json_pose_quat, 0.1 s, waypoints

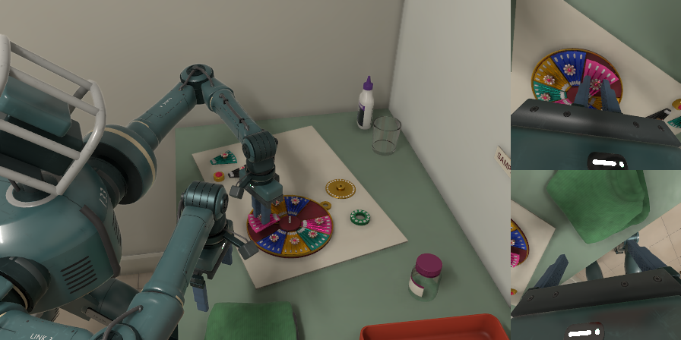R 349 45 153, 0 0 -100, 0 -100 0, 110. L 341 340 61, 0 0 -100, -84 55 0, 21. Base. Camera 672 -567 963, -28 73 -62, 94 33 -3
{"right": {"position": [0.349, 0.045, 0.153], "rotation": [0.000, 1.000, 0.000, 0.000], "gripper": 0.110}, "left": {"position": [0.341, 0.340, 0.061], "rotation": [0.000, 0.475, -0.880, -0.002], "gripper": 0.021}, "base": [0.000, 0.000, 0.000]}

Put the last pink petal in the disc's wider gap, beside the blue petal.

{"left": {"position": [0.342, 0.338, 0.054], "rotation": [-0.002, 0.465, -0.885, -0.002], "gripper": 0.018}}
